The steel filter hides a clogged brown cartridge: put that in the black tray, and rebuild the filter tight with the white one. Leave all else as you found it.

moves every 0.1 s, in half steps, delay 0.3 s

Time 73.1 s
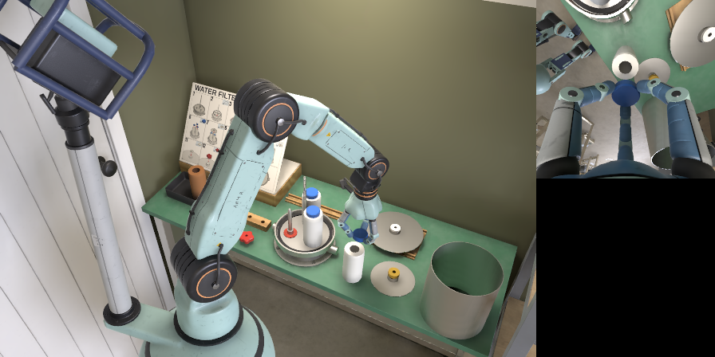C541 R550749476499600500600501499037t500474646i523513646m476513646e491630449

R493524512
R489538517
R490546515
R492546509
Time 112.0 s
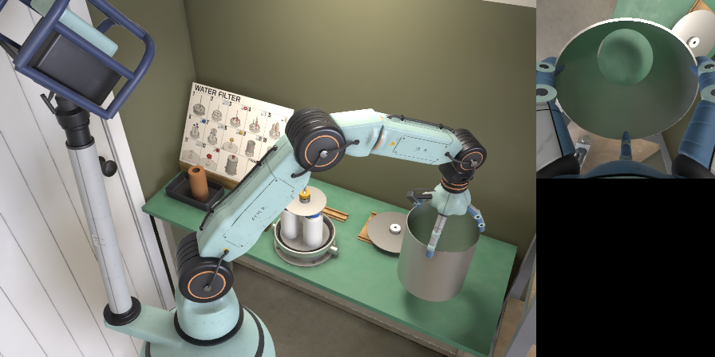C541 R595726458500600500554500584142t500408640i581547638m419547638e514643441

R424426551500512503500
R423426553500512500500
R423426553500512500500
R423428553502512501500
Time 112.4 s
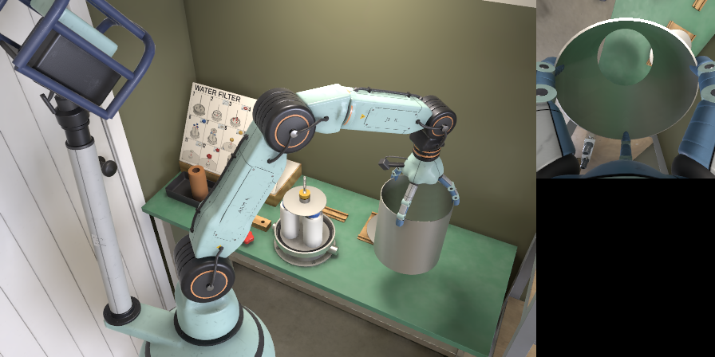C541 R579711469500600500561500579142t500408640i582547638m419547639e499632443

R423430553500512503500
R420432553500512503500i447471510
R417434556502510501500
R417436556500510500500
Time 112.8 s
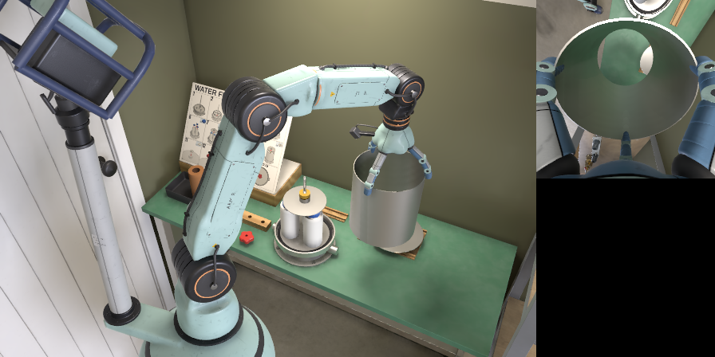C541 R562697481500600500568500573142t500408640i582547638m419547639e486626444

R416438558500510500500
R416442558502510501500
R413448558500508503500
R412456559500506503500
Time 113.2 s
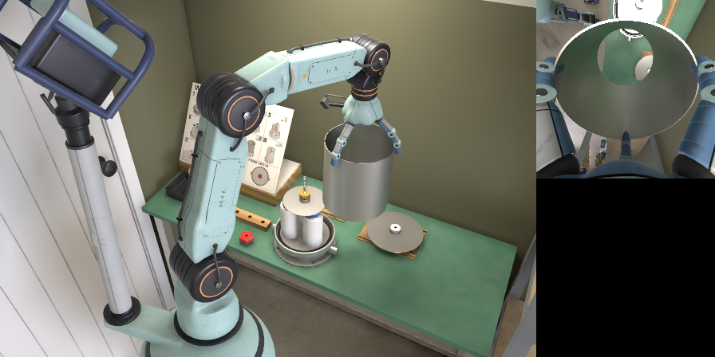C541 R545685493501600499574500567142t500408640i581547638m419547638e475622443

R415470559502504501500
R418490555502504501500
R436522540
R462558523
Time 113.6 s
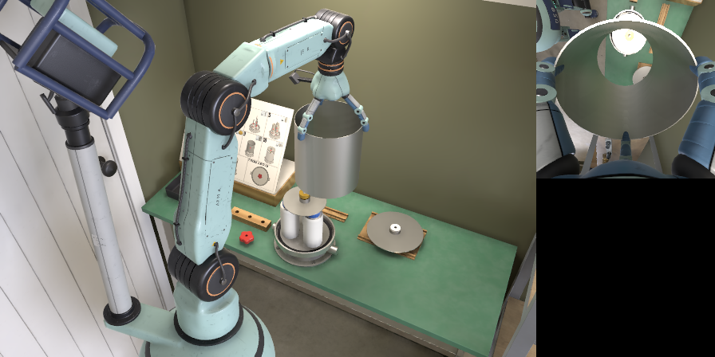C541 R526676506500600499578500563142t500408640i581547638m419547638e468620443

R483582512
R495592503t500535509i446471510m549471510
R498580499
R500556497500500500500
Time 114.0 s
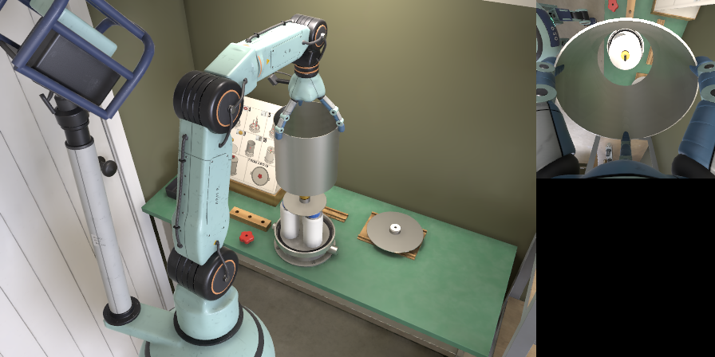C541 R515685513500600499579500561142t500408640i581547638m419547638e465620443

R498530499t500537510i449471510m551471510
R498508499
hold
hold
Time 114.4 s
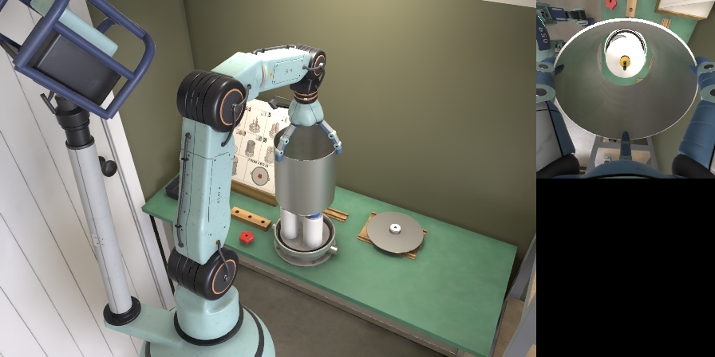C541 R515702514500600499579501561142t500408639i581547638m419547638e466620444

R500510500
R499532502
R497554500
R498568499
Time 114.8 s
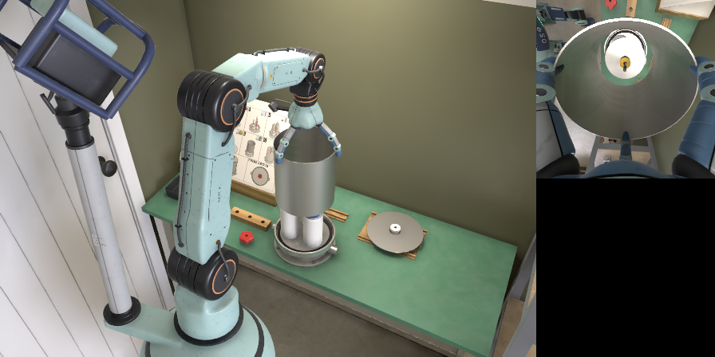C541 R515703514500600500579500561142t500408639i581546638m419547639e466621445

R500574497
R500576497
R498572499
R498564499
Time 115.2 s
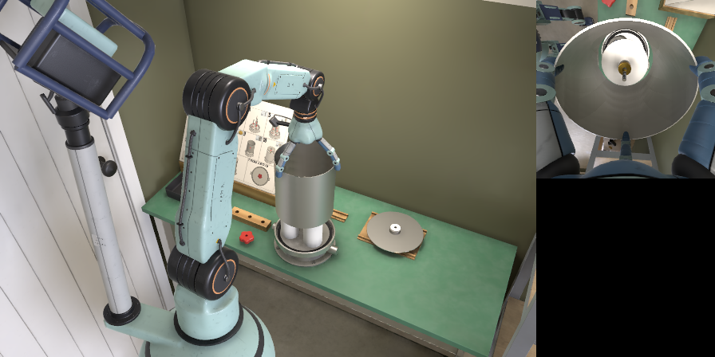C541 R514715514500600499579501561142t500408639i581546638m419547639e468622448

R500546497
R500526497
R498514499
R498514499
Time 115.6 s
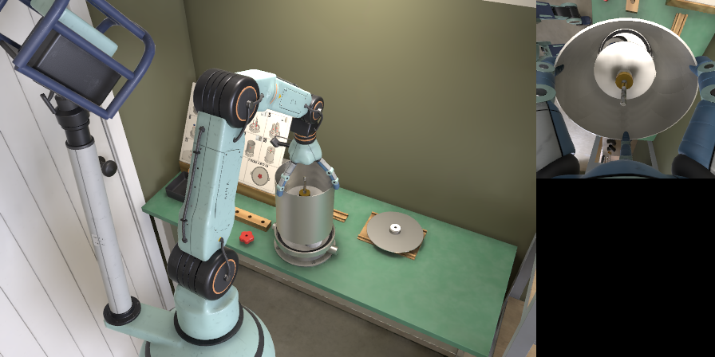C541 R514734514500600499579501561142t500408639i581546638m419547639e472625454

R498514499
R500510497m550470510
R501502498
hold
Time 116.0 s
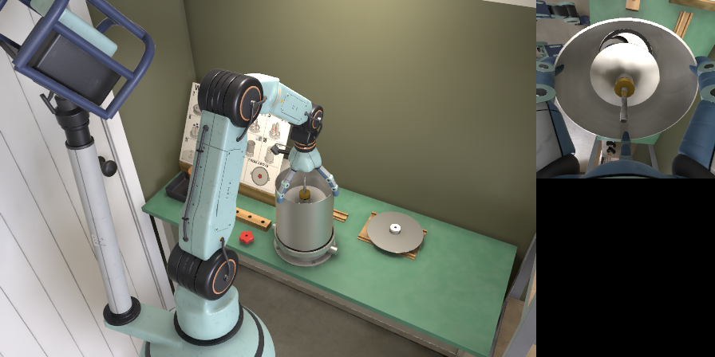C541 R514740514500600499579501561142t500408639i581546638m419547639e474626456

hold
R498498499t500528509i462479511m537478511
Rt500509504i488493506m512493506
R500496500t500499500i501500500m499501500
R500490500t500497497i503501498m498501498
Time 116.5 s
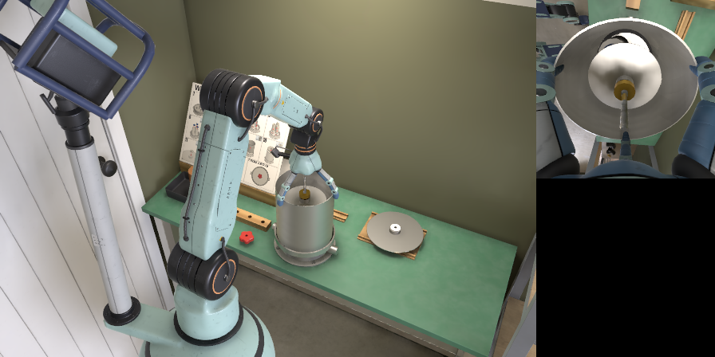C541 R515741514500600500579501562142t500408639i581546638m419547638e475627457

R500474500t500496497i504502498m497502498
R500460500t500484486i512508491m488507491
R500456500t500485488i511507492
R500460500t500491493
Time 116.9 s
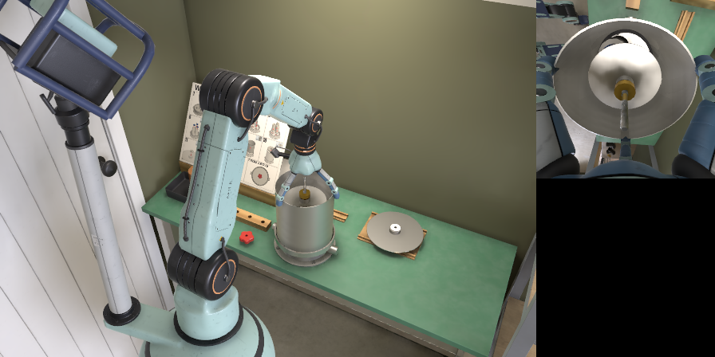C541 R514741514500600500579500561142t500405638i583547637m417548637e474627457

R500476500t500497498
hold
hold
Ri501501499
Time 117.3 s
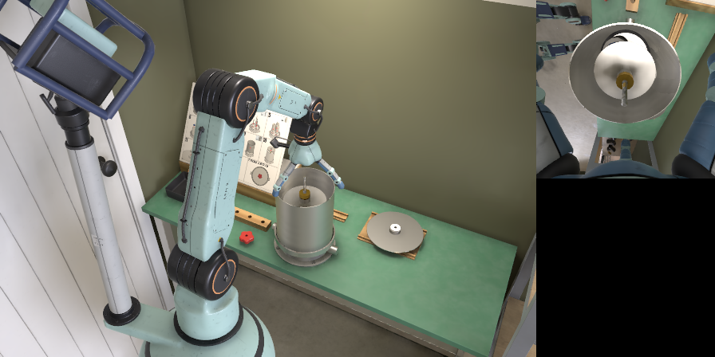C541 R514732514500600500579500561142t500393628i594554630m406554630e472624453

R500496500t500506505i494497504m506496504
R503480500t500512510i488494508m511493508
R510462500t500512510i489494509m511493509
R532448503t500512509i490494508m510494508
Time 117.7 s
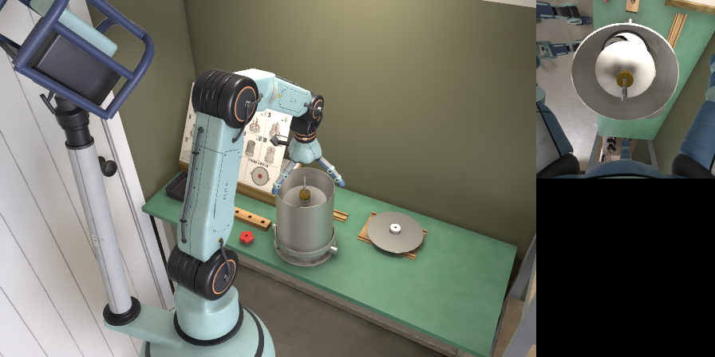C541 R514731514500600499579501561142t500391627i594554630m406554630e472624453

R556444505t500512508i488493509m511494509
R586468506t500511507i487493508m512494508
R607500508t500510506i488493506m512493506
R617528509t500508504i490494503m513492503
